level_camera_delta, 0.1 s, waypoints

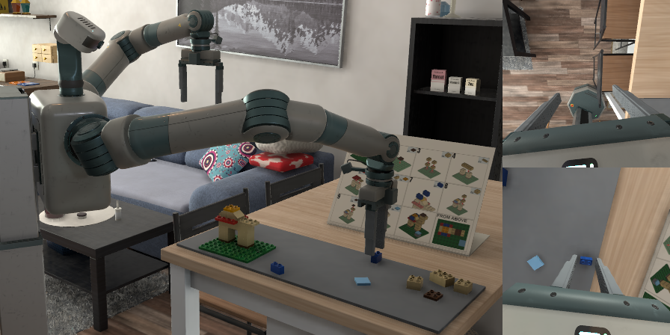R 317 611 1532, 0 100 0, 58 0 81, 46. L -164 343 2156, 0 100 0, 86 0 -51, 128. Base. Camera 1546, 0 26 97, 100 -1 0

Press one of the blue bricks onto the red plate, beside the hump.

R501513500 L500500500501501499500 B500501500
